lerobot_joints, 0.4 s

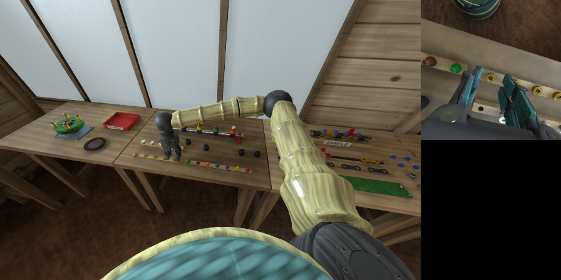R joints 91 34 79 107 87 80 -75, 700 -46 50, 1 0 -100, 54 84 1, 44. Torso joints 668. Head -22 43. Camera 127 -32 671, 67 -28 -69, -38 -93 0
{"j1.pos": 90.8, "j2.pos": 34.4, "j3.pos": 79.5, "j4.pos": 106.7, "j5.pos": 87.3, "j6.pos": 79.9, "j7.pos": -74.5, "grip.pos": 39, "t1.pos": 667.9, "pan.pos": -22.3, "tilt.pos": 43.3}

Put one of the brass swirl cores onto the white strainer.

{"j1.pos": 90.3, "j2.pos": 34.4, "j3.pos": 79.0, "j4.pos": 106.5, "j5.pos": 86.7, "j6.pos": 79.3, "j7.pos": -74.6, "grip.pos": 39, "t1.pos": 667.9, "pan.pos": -22.3, "tilt.pos": 43.2}
